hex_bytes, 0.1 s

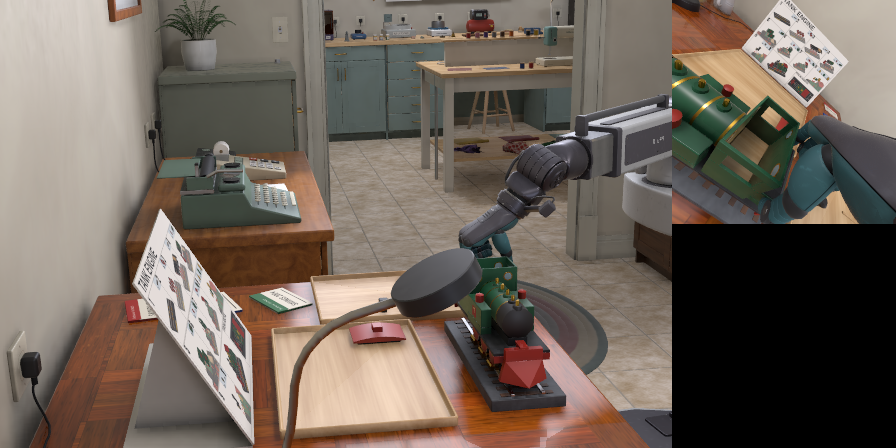R 249 541 1560, -1 100 2, -99 -1 -10, 45, tips 16 2 122, 15 93 121, 7 32 70, -8 29 64, -17 31 56. Base. Camera 659, -1 26 96, 100 3 0

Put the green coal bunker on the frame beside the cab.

8008008008008008007F17F979C8007F484E7F38008008008008008007F88007E9800800800
